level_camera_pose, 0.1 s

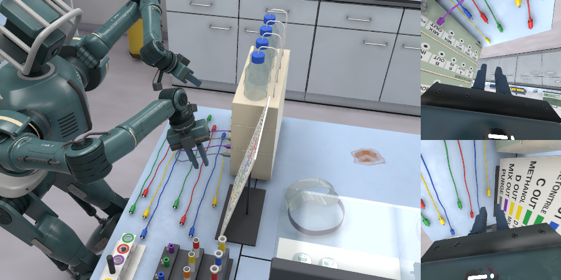R -28 900 994, 34 93 -14, 94 -34 3, 19. L -51 857 1356, 60 72 35, -55 5 84, 20. Base. Camera 1048, 0 64 77, 100 0 0
R493725498534593486594466503019 L487714589560572535445505584020 B500500500

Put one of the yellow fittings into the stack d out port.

R495731495527595485596471492019 L486713591557571542440501580020
